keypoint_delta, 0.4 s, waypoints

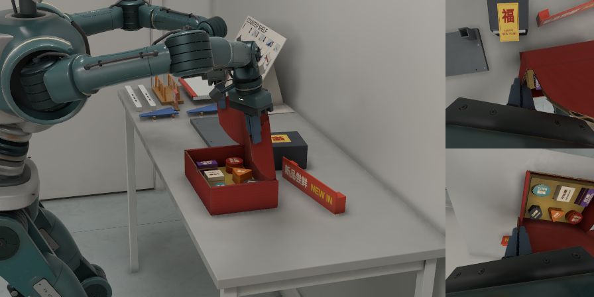R 84 616 1679, 15 99 5, -60 5 80, 2. L 6 616 1946, 14 99 5, -9 6 -99, 2. Base. Camera 1594, 0 36 93, 100 -1 0

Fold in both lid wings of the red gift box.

R457517507526493511543491509 L466517472544489512530492501 B500500500
